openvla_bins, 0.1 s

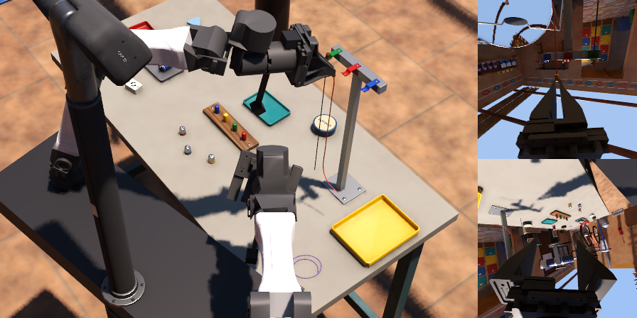R 31 72 1607, -9 -23 97, -95 -28 -15, 75. L 170 -167 1510, 94 -11 33, -31 -71 63, 7. Camera 1474, 0 -65 -76

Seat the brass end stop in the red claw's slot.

128 128 128 128 128 128 255 128 128 128 128 128 128 19
